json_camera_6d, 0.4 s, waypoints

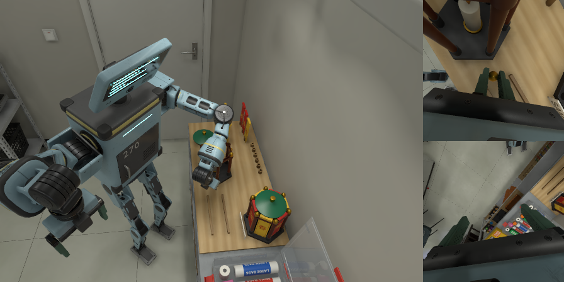R -327 237 699, -5 69 72, 55 -58 60, 110. L 9 226 1433, 26 32 91, 81 44 -39, 20. Base. Camera 1273, 4 -70 -72
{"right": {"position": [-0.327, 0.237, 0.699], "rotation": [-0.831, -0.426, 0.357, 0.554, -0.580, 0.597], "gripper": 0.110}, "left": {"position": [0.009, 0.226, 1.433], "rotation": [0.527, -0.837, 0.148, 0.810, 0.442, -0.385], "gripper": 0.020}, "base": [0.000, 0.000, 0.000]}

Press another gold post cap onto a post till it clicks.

{"right": {"position": [-0.327, 0.237, 0.699], "rotation": [-0.831, -0.426, 0.358, 0.554, -0.580, 0.597], "gripper": 0.110}, "left": {"position": [0.002, 0.106, 1.359], "rotation": [0.343, -0.915, 0.210, 0.927, 0.295, -0.230], "gripper": 0.000}, "base": [0.000, 0.000, 0.000]}
